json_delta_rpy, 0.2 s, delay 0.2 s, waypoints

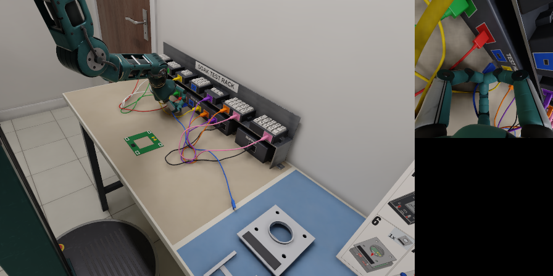R 501 120 29, 61 -17 -77, 22 -90 38, 0, tips 0 -9 137, 6 3 135, -8 5 136. Base. Camera -30 -603 554, 56 57 -60, 76 -64 9

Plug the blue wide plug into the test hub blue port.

{"arm": {"position": {"x": 8.0, "y": -0.4, "z": -1.1}, "rotation": {"roll": 0.0, "pitch": -0.1, "yaw": -0.1}, "thumb": {"thumb_x": 0.0, "thumb_y": 6.0, "thumb_z": -5.0}, "index": {"index_x": -6.0, "index_y": -4.0, "index_z": -5.0}, "middle": {"middle_x": 8.0, "middle_y": -4.0, "middle_z": -6.1}}, "base": {"forward": -0.3, "left": 0.0, "turn_left": 0.0}}
